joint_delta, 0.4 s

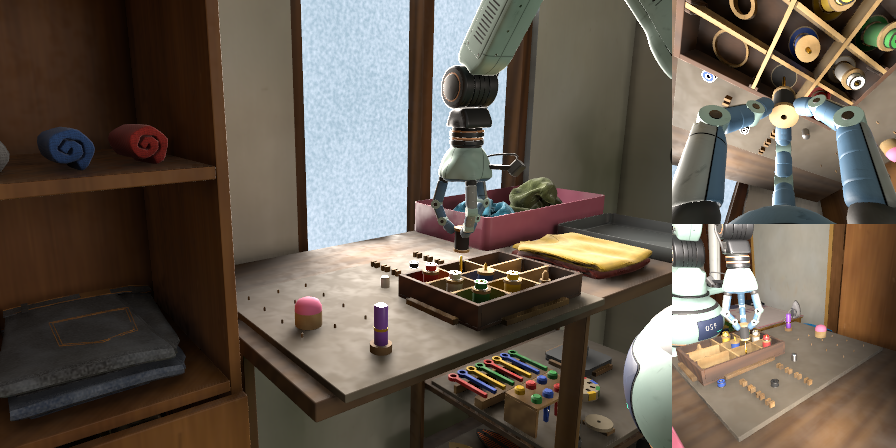R joints 25 21 115 6 36 -99, 384 -188 131, 1 0 -100, 35 93 0, 23, tips 0 -20 146, 17 10 146, -17 9 146. Torso joints 277. Base. Camera 1 731 366, 57 -79 -23, -81 -59 -2

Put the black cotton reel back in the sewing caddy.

R499504502498494502485t500509496i487493494m513493494 B500500500
